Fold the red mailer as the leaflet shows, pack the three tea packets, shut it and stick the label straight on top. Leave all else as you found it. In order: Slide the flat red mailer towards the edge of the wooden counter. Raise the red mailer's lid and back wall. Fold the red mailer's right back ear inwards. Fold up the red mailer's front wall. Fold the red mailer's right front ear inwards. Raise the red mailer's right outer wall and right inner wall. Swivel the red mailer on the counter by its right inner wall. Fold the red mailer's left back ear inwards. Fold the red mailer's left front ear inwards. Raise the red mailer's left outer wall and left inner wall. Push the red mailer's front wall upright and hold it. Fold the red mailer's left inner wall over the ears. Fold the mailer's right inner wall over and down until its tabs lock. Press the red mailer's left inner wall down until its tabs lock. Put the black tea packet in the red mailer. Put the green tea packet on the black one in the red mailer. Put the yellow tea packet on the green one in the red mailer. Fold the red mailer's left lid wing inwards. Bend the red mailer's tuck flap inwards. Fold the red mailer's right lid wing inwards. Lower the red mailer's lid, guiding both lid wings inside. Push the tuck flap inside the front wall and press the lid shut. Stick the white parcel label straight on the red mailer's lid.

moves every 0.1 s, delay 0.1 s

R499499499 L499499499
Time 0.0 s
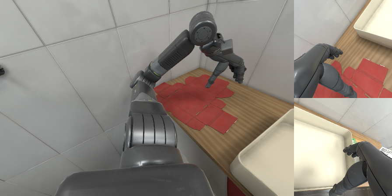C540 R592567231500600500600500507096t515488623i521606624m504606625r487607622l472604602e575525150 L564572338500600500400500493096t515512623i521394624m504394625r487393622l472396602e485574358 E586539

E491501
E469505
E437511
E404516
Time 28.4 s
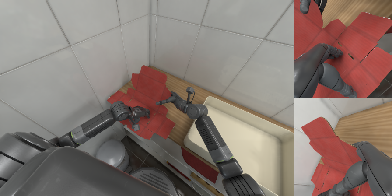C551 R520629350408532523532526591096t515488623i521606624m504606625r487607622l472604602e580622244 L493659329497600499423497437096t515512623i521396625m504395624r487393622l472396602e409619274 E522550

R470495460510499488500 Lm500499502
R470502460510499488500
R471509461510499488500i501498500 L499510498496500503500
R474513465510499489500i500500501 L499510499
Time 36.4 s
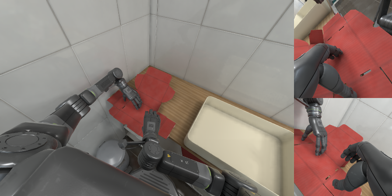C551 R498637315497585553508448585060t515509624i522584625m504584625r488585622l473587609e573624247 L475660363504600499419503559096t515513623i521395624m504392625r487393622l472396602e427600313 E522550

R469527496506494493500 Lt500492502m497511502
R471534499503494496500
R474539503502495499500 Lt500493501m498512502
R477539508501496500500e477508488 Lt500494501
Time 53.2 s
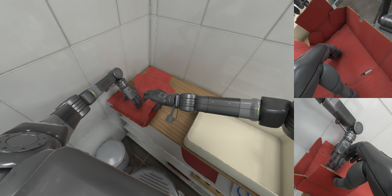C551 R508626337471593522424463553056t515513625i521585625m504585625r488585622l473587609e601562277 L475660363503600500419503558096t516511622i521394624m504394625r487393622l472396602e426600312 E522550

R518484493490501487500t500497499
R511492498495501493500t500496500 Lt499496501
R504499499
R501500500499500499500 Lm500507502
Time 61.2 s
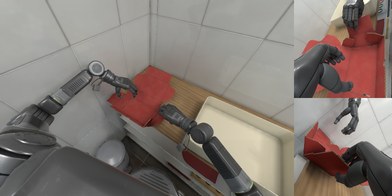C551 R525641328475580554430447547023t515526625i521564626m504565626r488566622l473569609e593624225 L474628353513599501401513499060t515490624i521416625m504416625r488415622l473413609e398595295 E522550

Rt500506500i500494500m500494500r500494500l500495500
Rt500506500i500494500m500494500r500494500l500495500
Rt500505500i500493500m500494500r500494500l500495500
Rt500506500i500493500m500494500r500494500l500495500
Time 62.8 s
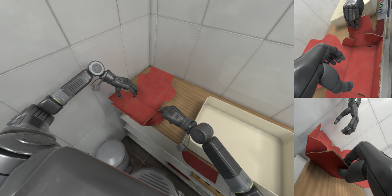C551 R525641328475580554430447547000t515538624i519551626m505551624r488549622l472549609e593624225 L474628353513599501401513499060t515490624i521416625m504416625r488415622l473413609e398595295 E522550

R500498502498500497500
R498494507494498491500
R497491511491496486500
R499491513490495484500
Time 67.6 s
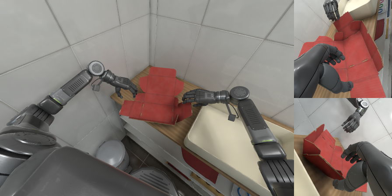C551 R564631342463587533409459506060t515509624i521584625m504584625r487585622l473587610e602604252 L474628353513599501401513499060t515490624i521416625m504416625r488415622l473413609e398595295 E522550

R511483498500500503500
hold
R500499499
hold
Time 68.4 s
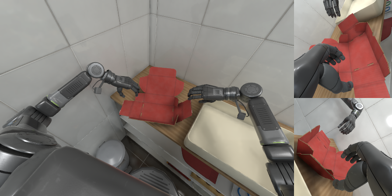C551 R567621342465582545408460500060t515509624i521584625m504584625r487585622l473587610e607603248 L481622351519597515402520495060t515490624i521416625m504416625r488415622l473413609e395595291 E522550

hold
L501500501
hold
L500499499
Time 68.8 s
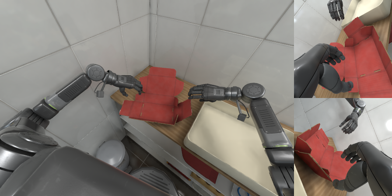C551 R567620342466582547408462499060t515509624i521584625m504584625r487585622l473587610e607603248 L482620351521596517403522494060t515490624i521416625m504416625r488415622l473413609e395595291 E522550

hold
B500500508
B500500524
B500500542
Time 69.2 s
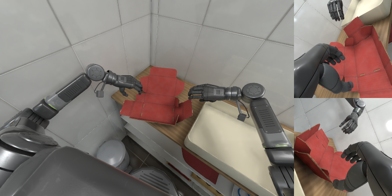C551 R567621342466582547408461499060t515509624i521584625m504584625r487585622l473587610e607603248 L482620350521596517403522494060t515490624i521416625m504416625r488415622l473413609e395595291 E522550

B500500554
B500500556
B500500551
B500500539
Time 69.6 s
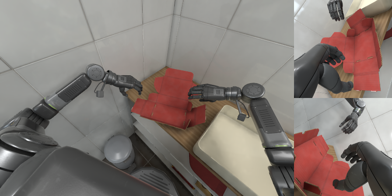C551 R567621342466582546408461499060t515509624i521584625m504584625r487585622l473587610e607603248 L482620350521596517403522494060t515490624i521416625m504416625r488415622l473413609e395595291 E522550

B500500521
hold
hold
hold
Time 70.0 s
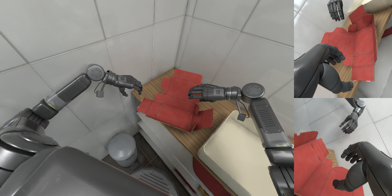C551 R567621342466582546408462499060t515509624i521584625m504584625r487585622l473587610e607603248 L482620350521596517403522494060t515490624i521416625m504416625r488415622l473413609e395595291 E522550

hold
hold
R497502496491505495500 L516511509492496502500
R494506492483510491500 L533523519484492505500
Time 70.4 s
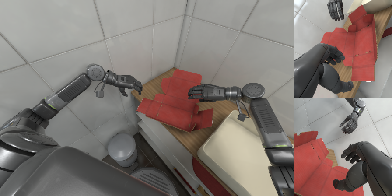C551 R567621341469585543407464503060t515509624i521584625m504584625r487585622l473587610e608602248 L484622352519597513403521491060t515490624i521416625m504416625r488415622l473413609e398597294 E522550

R493508492479512489500 L542528524481490506500
R494509492478512489500 L541528524482489506500
R492508492478512489500 L536526523483488505500
R491510492479511489500 L529523521484486503500
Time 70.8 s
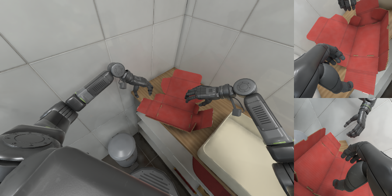C551 R564626337489598518405485528060t515509624i521584625m504584625r487585622l473587610e608598251 L500635361511599488404507472060t515490624i521416625m504416625r488415622l473413609e420603306 E522550

R488518495484509491500 L519520520487483500500
R487527499489506494500 L511517520490480498500
R486537501494503497500 L503514520492477496500
R487541503 L498511519493475495500
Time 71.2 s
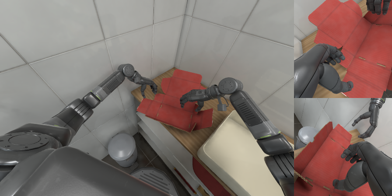C551 R560637336500600500408500539060t515509624i521584625m504584625r487585622l473587610e604598256 L506642369518595475416502446060t515490624i521416625m504416625r488415622l473413609e429605309 E522550

R490542502 L495510517494474495500
R495536501 L494508517495474495500
R499533499 L494509517495474494500
R501530499 L495508517495475494500
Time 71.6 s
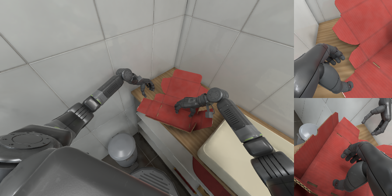C551 R557654337500600500408500539060t515509624i521584625m504584625r487585622l473587610e598604256 L505647377535591477442502418060t515490624i521416625m504416625r488415622l473413609e429609305 E522550

R501523499 L498505509497485497500
R500515499 L500501502499494499500
R501508498
hold
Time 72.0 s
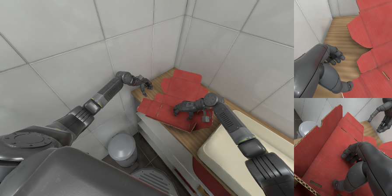C551 R557659338500600501408500539061t515508624i521583625m504584625r487585622l473587610e597605256 L504648380541589480455501411060t515490624i521416625m504416625r488415622l473413609e429610304 E522550

Ri500501501m501501501
hold
Rt500502501i500502501 L503501501
L514508502500501500500
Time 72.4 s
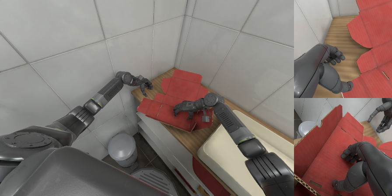C551 R557659338499600501408499539060t515508624i521583626m504584625r487585622l473587610e596605256 L504648381541589480455501411060t515490624i521416625m504416625r488415622l473413609e430610304 E522550

Rt499503501 L527515502499502500500
R501509498 L533514495
Ri500503500 L529507488500500500500
Rt499503500 L512502479
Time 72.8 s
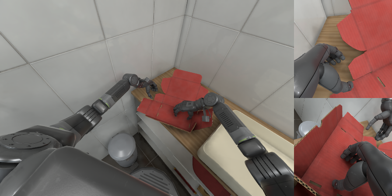C551 R557659338500600501408499539060t516508625i521583626m505584625r487585622l473587610e596605256 L515653380541589478453500412060t515490624i521416625m504416625r488415622l473413609e437611306 E522550

Ri499500500m499500500 L495497474
Rt500506500i499497500m499498500 L493491473
Rt500508500i499496500 L501487472
Rt500508500 L512487473
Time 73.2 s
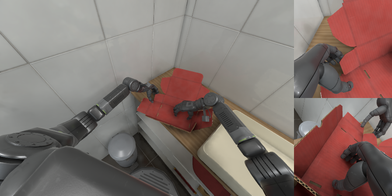C551 R557659338500600501408500539060t515508625i521582626m504583625r487585622l473587610e597605257 L515651369541589479454500411060t515490624i521414625m504416625r488415622l473413609e433615301 E522550

Rt500507500i500498500 L519490475i501502500
L526495479
Rt500506500i500499500 L530501483i501502500
L531508490
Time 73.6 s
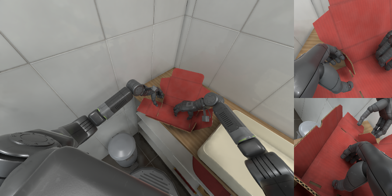C551 R557659338500600501408500539060t515508625i521582626m504583625r487585622l473587610e597605257 L525648359541589479454500411060t515490624i521416625m504416625r488415622l473413609e435618297 E522550

Rt500505500 L530511495i501501500
L519508499i501500500
Rt500504500i500499500 L505502500i501499500
Rm500501500 L488494502i500499500
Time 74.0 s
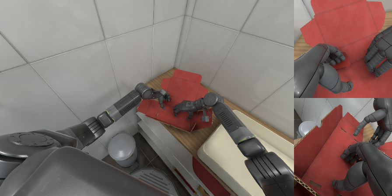C551 R557659338500600501408500539060t516508625i521583625m504583625r487585622l473587610e596605257 L532651357541589478453500412059t515490624i522417625m504416625r488415622l473413609e441620297 E522550

Rt500503500 L476489504i499498500
Ri499500500 L470490508
Rt500502500 L471495513
Ri500501500 L474501518
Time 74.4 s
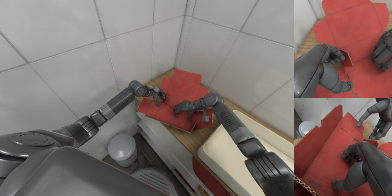C551 R557659338500600501408500539060t515508624i521583625m504583625r487585622l473587610e596605257 L521648360541589479453500412060t515490624i521416625m504416625r488415622l473413609e433617297 E522550

L478505521
Rt500501500 L486504515
hold
hold
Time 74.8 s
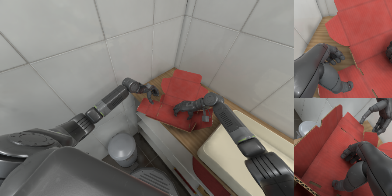C551 R557659338500600501408500539060t516507624i521583625m504583625r487585622l473587610e596605257 L515650366541589478453500412060t515490624i521416625m504416625r488415622l473413609e430615298 E522550

hold
hold
L488482498
L474467494501501500500
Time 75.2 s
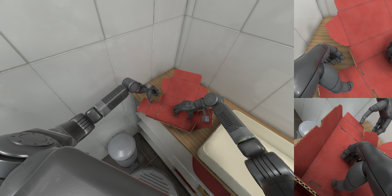C551 R557659338500600501408499539060t516507624i521583625m504583625r487585622l473587610e596605257 L513647365541589478453500412060t515490624i521416625m504416625r488415622l473413609e428615299 E522550

L468470484505502500500
L469483471509504500500
L470495461512506500500
L472503455514507500500
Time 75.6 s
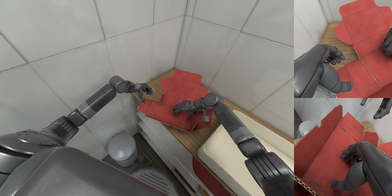C551 R557659338500600501408499539060t516507624i521583625m504583625r487585622l473587610e596605257 L501638357540590486450509414060t515490624i521416625m504416625r488415622l473413609e416612293 E522550

L475507451514507500500
L479509450513507500500
L487511450509505500500
L495514451505503500500
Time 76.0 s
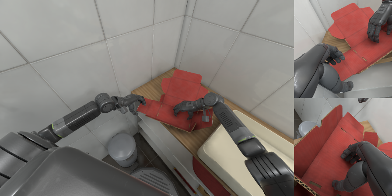C551 R557659338500600501408499539060t515507624i521583625m504583625r487585622l473587610e597605257 L491642335540592501442526423060t515490624i521416625m504416625r488415622l473413609e394607270 E522550

L502518457
L506522466
L508526484
L509527502
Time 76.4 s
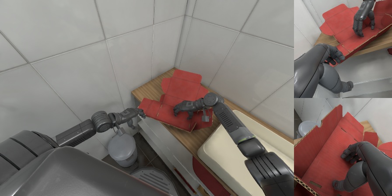C551 R557659338500600501408499539060t515508624i521583625m504583625r487585622l473587610e597605257 L492651321540592502441528424060t515490624i521416625m504416625r488415622l473413609e394610257 E522550

L508515519500501500500
L507501530500503500500
L512492533500504500500
L519491529499504501500
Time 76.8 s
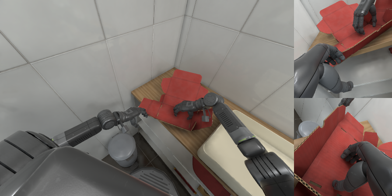C551 R557659338500600501408499539060t515508624i521583625m504583625r487585622l473587610e597605257 L494654329540592502439528426059t515490624i521416625m504417625r488415622l473413609e397611264 E522550

L528491520499505500500
L533493512500505500500m500498501
L536497503500505500500
L536500496500505500500i501499500m501500500
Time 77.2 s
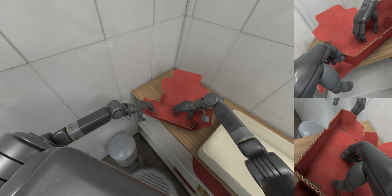C551 R557659338500600501408499539060t515507624i521582625m504583625r487585622l473587610e597605257 L506651336540592498434528430059t515490624i520417625m504415625r488415622l473413609e404614276 E522550

L532506487500506500500m500501499
L526510481500505500500
L515508487500503500500i501499500
L504502496
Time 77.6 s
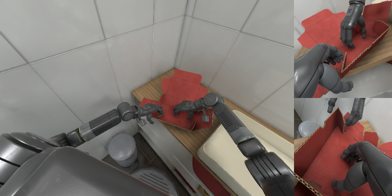C551 R557659338500600501408499539060t515507624i521583625m504583625r487585622l473587610e596605257 L518654330540592495429528435060t515490624i521416625m504416625r488415622l473413609e414620278 E522550

L491494509500498500500
L481490517500496500500
L474492517500495500500
L470495512500494500500i499500500
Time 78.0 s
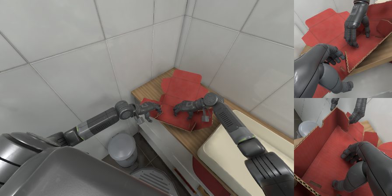C551 R557659338500600501408499539060t515507624i521583625m504583625r487585622l473587610e596605257 L513651335540591497431528433060t515490624i522415625m504416625r488415622l473413609e411618279 E522550

L467500504500495501500i499501500
L468502498500496501500
L480502497500497500500
hold
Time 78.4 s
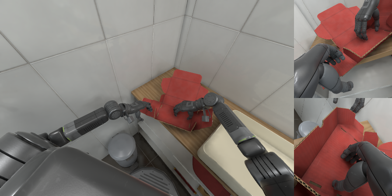C551 R557659338500600501408499539060t515507624i521583625m504583625r487585622l473587610e597605257 L499651336540592500436528428060t515490624i521416625m504416625r488415622l473413609e402612275 E522550

hold
hold
hold
L501500501
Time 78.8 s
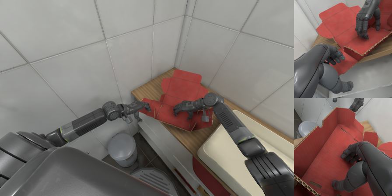C551 R557659338500600501408499539060t515507624i521583625m504583625r487585622l473587610e596605257 L499651336540592500437528428060t515490624i521416625m504416625r488415622l473413609e400611274 E522550

L501500502
hold
hold
hold
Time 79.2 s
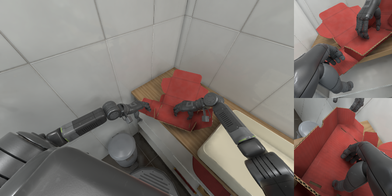C551 R557659338500600501408499539060t515507624i521583625m504583625r487585622l473587610e597605257 L499652336540592500437528428060t515490624i521416625m504416625r488415622l473413609e400611274 E522550

L484494506501500501500e487488500
L469489510502501501500
L472490510505506503500
L485495507508512505500
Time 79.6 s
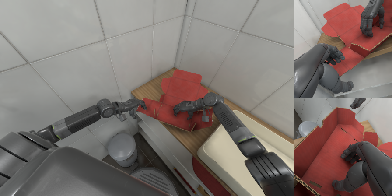C551 R557659338500600501408500539060t515507624i521583625m504583625r487585622l473587610e596605257 L490649339539592502435529430060t515490624i521416625m504416625r488415622l473413609e395606275 E522550

L494499506510516507500
L498501505511518507500
L500501504512519508500
L499501504512519509500
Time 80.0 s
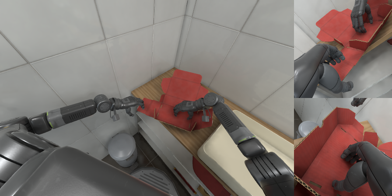C551 R557659338500600501408499539060t515507624i521583625m504583625r487585622l473587610e597605257 L487649341530595509416531455060t515490624i521416625m504416625r488415622l473413609e390593285 E522550

L500502504511518508500
L500504506511517506500
L501511509510516501500
L502518514508514495500
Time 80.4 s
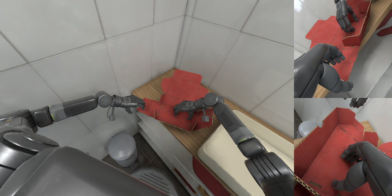C551 R557659338500600501408499539060t515507624i521583625m504583625r487585622l473587610e597605257 L486650343525595516406528479060t515490624i521416625m504416625r488415622l473413609e391591289 E522550

L503524519507513489500e524541489
L503526521506512485500e536552485
L509521515504510485500
L519509508501508489500
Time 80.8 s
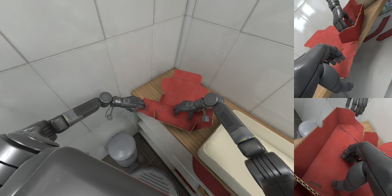C551 R557659338500600501408499539060t515507624i521583625m504583625r487585622l473587610e597605257 L488660351544588518411545499060t515490624i521416625m504416625r488415622l473413609e401606286 E522550

L522497503499506495500
L519489500498505498500
L515483498497505499500
L516479496497507499500
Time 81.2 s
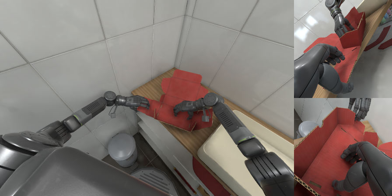C551 R557659338500600501408500539060t516507624i521582625m504583625r487585622l473587610e597605257 L496658352553584512415552506063t514494624i521416625m504416625r488415622l473413609e410612288 E522550

L521477495497508500500t502496500
L526475494496509502500t502496500
L531475493496509503500t502496500
L534476494497509504500
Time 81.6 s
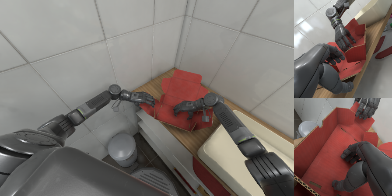C551 R557659338500600501408499539061t515507624i521582625m504583625r487585622l473587610e597605257 L505648349553585502416552514061t515491624i521416625m504416625r488415622l473413609e413610294 E522550

L537479495498509504500t500497501e521492525
L539481496498509504500
L539484497498508502500
L539486496498508498500
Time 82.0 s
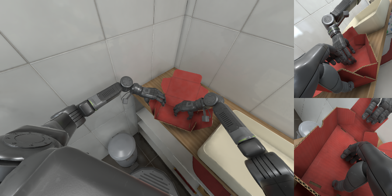C551 R557659338500600501408499539061t516507624i521582625m504583625r487585622l473587610e597605257 L522639346548588491416548524061t516491625i521416625m504416625r488415622l473413609e425607306 E522550

L539488495496508492500
L538491493494507485500t499496500
L529494494494505486500
L514498497496502493500t499494500
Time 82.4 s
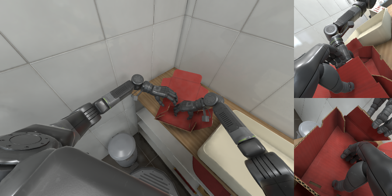C551 R557659338500600501408499539061t516507624i521582625m504583625r487585622l473587610e596605257 L536635344559578480427562528063t515493625i521416625m504416625r488415622l473413609e439610308 E522550

L497494503501501504500
L483486508505500514500t499493499
L474480513507500520500
L470480515507500522500e479466521
